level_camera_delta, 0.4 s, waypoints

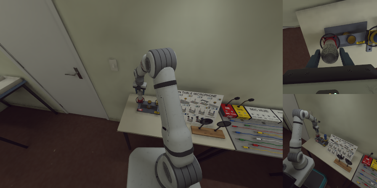R -12 631 621, 2 100 6, 97 0 -25, 53. Base. Camera 849, 0 72 69, 100 0 0

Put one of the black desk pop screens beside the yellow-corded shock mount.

R506457497500500500500 B500500500
